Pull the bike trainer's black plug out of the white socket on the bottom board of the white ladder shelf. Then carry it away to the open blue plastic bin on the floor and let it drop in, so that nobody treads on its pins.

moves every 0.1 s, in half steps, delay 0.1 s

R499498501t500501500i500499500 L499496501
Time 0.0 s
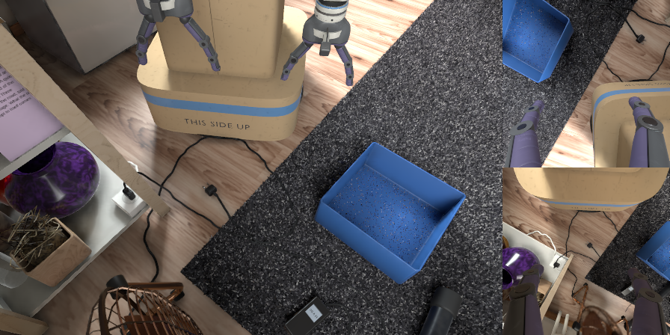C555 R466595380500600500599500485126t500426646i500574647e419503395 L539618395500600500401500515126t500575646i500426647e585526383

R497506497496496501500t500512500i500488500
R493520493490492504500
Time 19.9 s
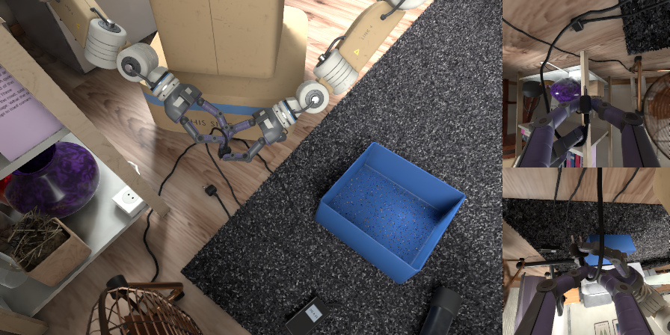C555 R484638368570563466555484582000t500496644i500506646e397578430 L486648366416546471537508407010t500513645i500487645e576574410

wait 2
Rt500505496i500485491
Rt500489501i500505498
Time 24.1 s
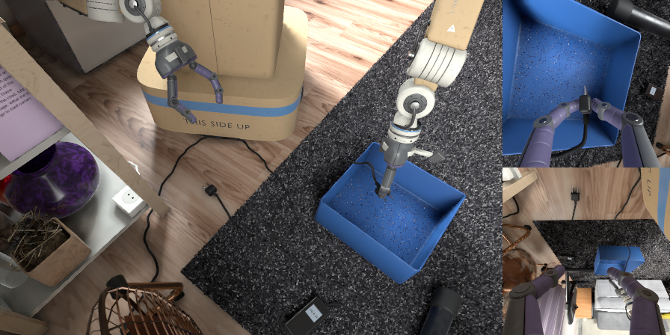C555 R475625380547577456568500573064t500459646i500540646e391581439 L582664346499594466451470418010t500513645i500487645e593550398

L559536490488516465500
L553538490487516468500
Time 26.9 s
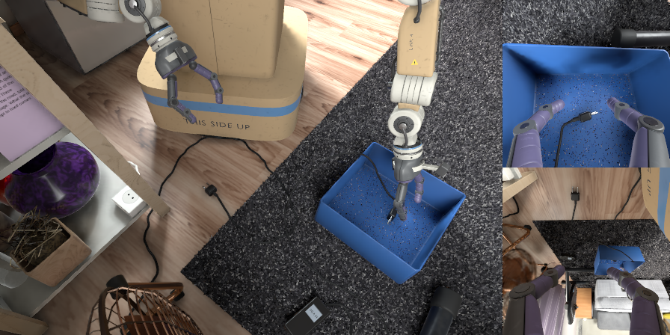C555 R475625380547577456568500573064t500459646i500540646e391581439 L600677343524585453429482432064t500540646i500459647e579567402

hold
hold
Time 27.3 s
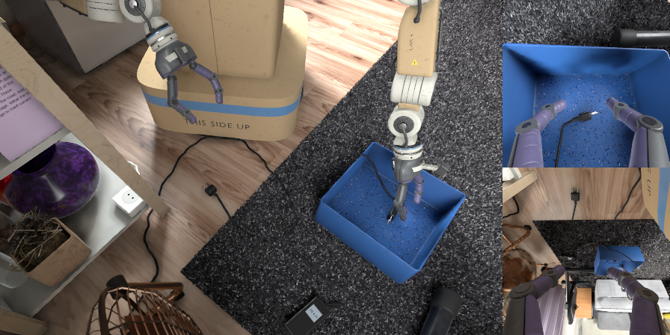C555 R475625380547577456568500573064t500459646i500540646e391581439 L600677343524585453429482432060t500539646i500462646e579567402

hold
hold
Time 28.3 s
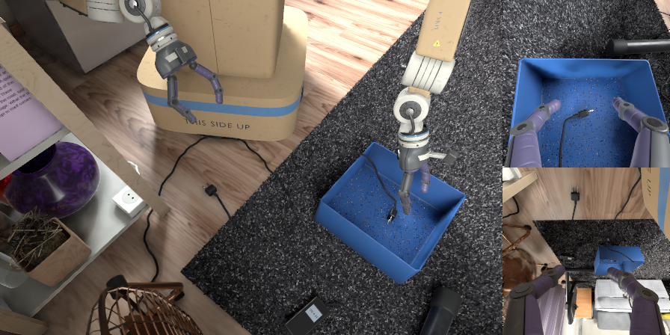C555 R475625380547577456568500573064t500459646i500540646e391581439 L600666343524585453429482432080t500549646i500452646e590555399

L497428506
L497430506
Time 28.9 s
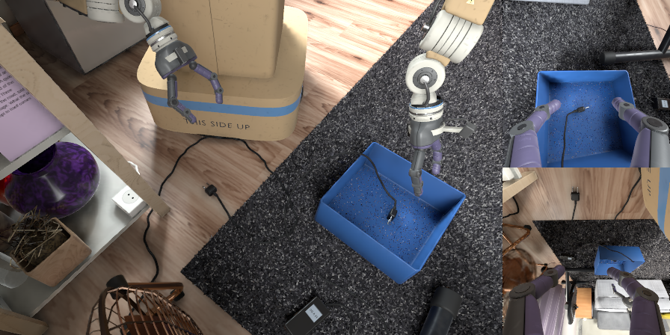C555 R475625380547577456568500573064t500459646i500540646e391581439 L599648345524585453429482432080t500549646i500452646e603540402

hold
hold
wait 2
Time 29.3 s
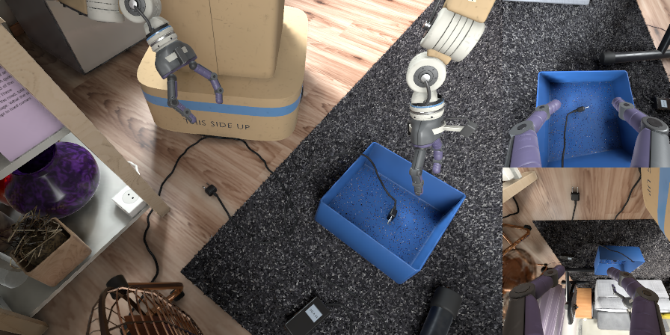C555 R475625380547577456568500573064t500459646i500540646e391581439 L599648345524585453429482432080t500549646i500452646e603539402

L500498500
hold
hold
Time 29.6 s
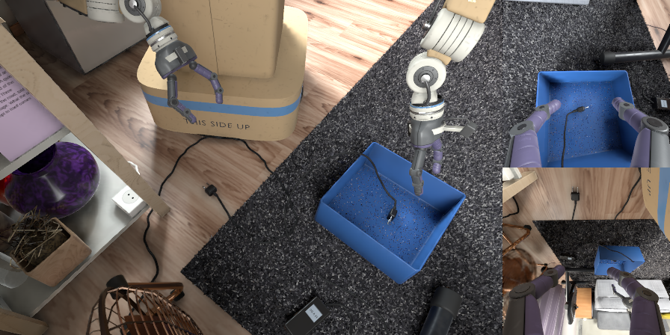C555 R475625380547577456568500573064t500459646i500540646e391581439 L599648345524585453429482432080t500549646i500452646e603539402

hold
hold
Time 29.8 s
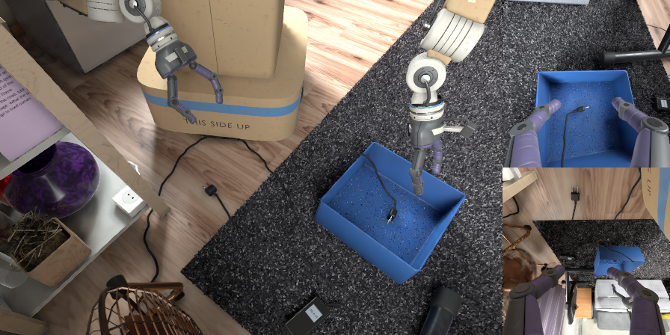C555 R475625380547577456568500573064t500459646i500540646e391581439 L599648345524585453429482432080t500549646i500452646e603539402

hold
hold
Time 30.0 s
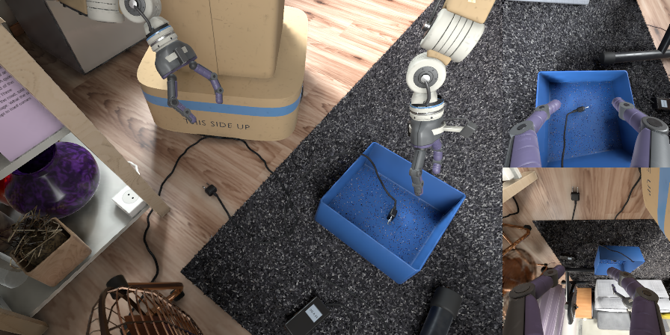C555 R475625380547577456568500573064t500459646i500540646e391581439 L599648345524585453429482432080t500549646i500452646e603539402

hold
hold
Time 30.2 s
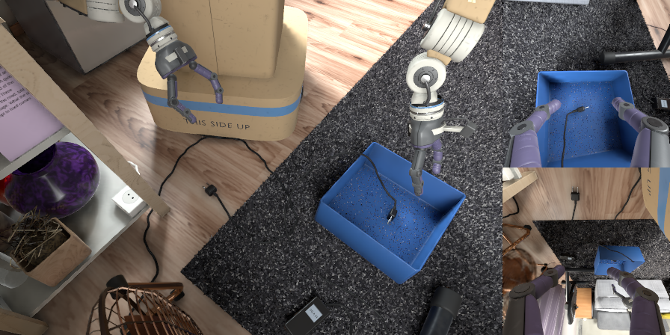C555 R475625380547577456568500573064t500459646i500540646e391581439 L599648345524585453429482432080t500549646i500452646e603539402

hold
hold
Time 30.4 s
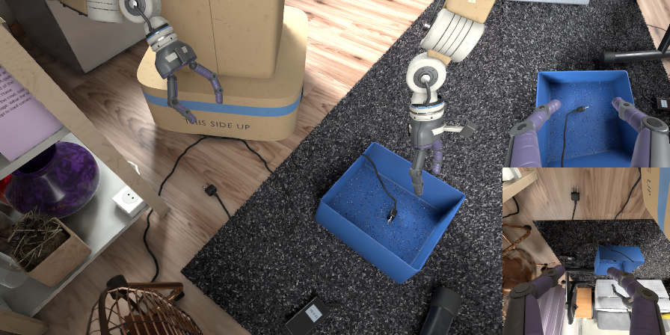C555 R475625380547577456568500573064t500459646i500540646e391581439 L599648345524585453429482432080t500549646i500452646e603539402

done
